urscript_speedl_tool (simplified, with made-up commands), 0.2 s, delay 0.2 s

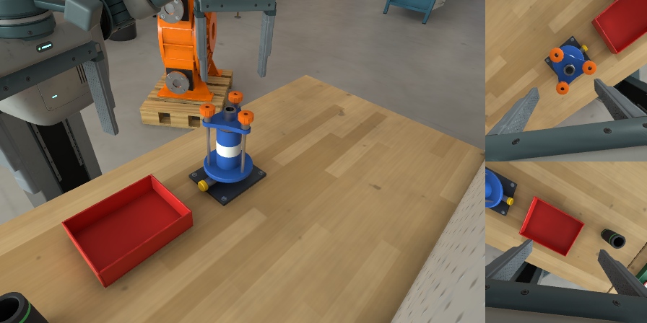R -223 282 327, 0 100 0, -42 0 -91, 128. L -5 268 575, 0 100 0, -97 0 -26, 108. Camera 541, 3 66 75, 100 -5 0

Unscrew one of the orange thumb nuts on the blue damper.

right: speedl(in_tool([0.000, 0.000, 0.000, 0.00, 0.00, 0.00]), a=5)
right: rq_move(0)
left: speedl(in_tool([-0.042, -0.027, 0.114, -0.03, 0.02, 0.01]), a=5)
left: rq_move(180)
